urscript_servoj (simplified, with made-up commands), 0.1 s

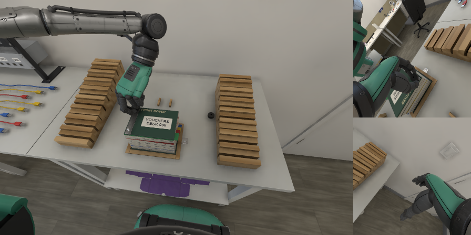R joints 116 105 -84 126 -93 76 -158, 404 -404 258, 1 1 -100, 100 0 1, 96, tips 15 -12 123, 21 106 124, 4 106 125, -13 107 122, -28 104 102. L joints 112 36 -110 94 117 -110 -152, 423 187 126, 0 0 -100, 88 -47 0, 21, tips 17 -29 124, 24 -66 126, 6 -65 125, -10 -43 56, -22 -42 51. Torso joints 224. Base. Head 8 45. Camera 143 11 465, 59 10 -80, 14 -99 -2
right: servoj([2.0199, 1.8374, -1.4617, 2.1994, -1.6229, 1.3230, -2.7660])
right: rq_move(0)
right: set_thumb([0.015, -0.012, 0.123])
right: set_index([0.021, 0.106, 0.124])
right: set_middle([0.004, 0.106, 0.125])
right: set_ring([-0.013, 0.107, 0.122])
right: set_little([-0.028, 0.104, 0.102])
left: servoj([1.9491, 0.6318, -1.9173, 1.6469, 2.0367, -1.9270, -2.6500])
left: rq_move(198)
left: set_thumb([0.017, -0.029, 0.124])
left: set_index([0.024, -0.066, 0.126])
left: set_middle([0.006, -0.065, 0.125])
left: set_ring([-0.010, -0.043, 0.056])
left: set_little([-0.022, -0.042, 0.051])
set_torso([0.224])
set_base([0.000, 0.000, 0.0000])
set_head([0.1387, 0.7848])

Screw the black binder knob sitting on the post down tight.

right: servoj([2.0215, 1.8345, -1.4588, 2.2000, -1.6224, 1.3265, -2.7628])
left: servoj([1.9495, 0.6186, -1.9155, 1.6521, 2.0071, -1.9508, -2.6879])
left: rq_move(189)
left: set_thumb([0.017, -0.028, 0.124])
left: set_index([0.024, -0.068, 0.126])
left: set_middle([0.006, -0.067, 0.125])
set_base([0.000, 0.000, 0.0002])
set_head([0.1398, 0.7842])
